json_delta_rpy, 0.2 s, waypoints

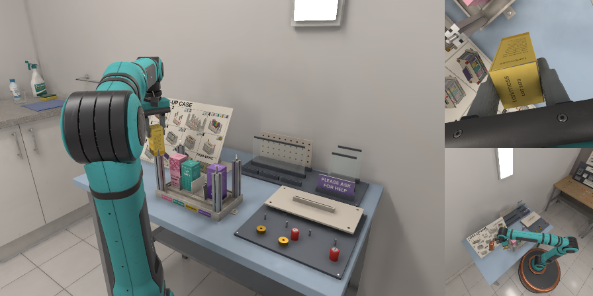R 448 211 1027, 0 1 -100, -81 58 0, 43. Base. Camera -402 -427 1377, 85 37 -37, 40 -92 -1

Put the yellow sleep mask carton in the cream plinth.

{"arm": {"position": {"x": -16.9, "y": -55.6, "z": 61.1}, "rotation": {"roll": -0.2, "pitch": 0.5, "yaw": 13.5}, "grip": 0.30}, "base": {"forward": 0.1, "left": 0.1, "turn_left": 0.0}}
